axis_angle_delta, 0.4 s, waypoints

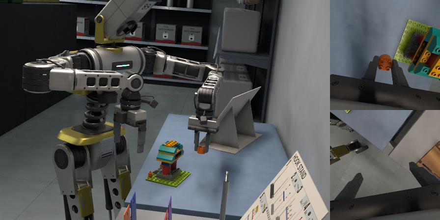R 350 -222 212, 0 0 -100, 98 -17 0, 110. L 416 138 133, 1 0 -100, -96 -28 -1, 30. Base. Camera 1258 -1304 675, -56 79 -23, 80 59 7

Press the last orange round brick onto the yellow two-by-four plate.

right position: 0.0 0.0 0.0; rotation: -0.43 -0.58 0.69 0.5
left position: -8.0 -4.8 5.4; rotation: 0.05 0.26 -0.96 2.4; gripper: 0.0
base: 0.0 0.0 0.0
